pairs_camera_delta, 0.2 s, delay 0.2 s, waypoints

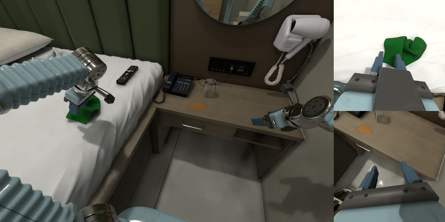R 373 28 607, -8 9 99, 93 -34 11, 66. L -329 -13 582, -52 50 70, 31 -65 69, 34. Camera 592, 0 -73 -68

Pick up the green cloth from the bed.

R: position x=+0 y=+0 z=+0 rotation rx=+0.5 ry=-0.2 rz=-0.3 | L: position x=+0 y=+7 z=+7 rotation rx=-0.4 ry=-0.5 rz=-0.7
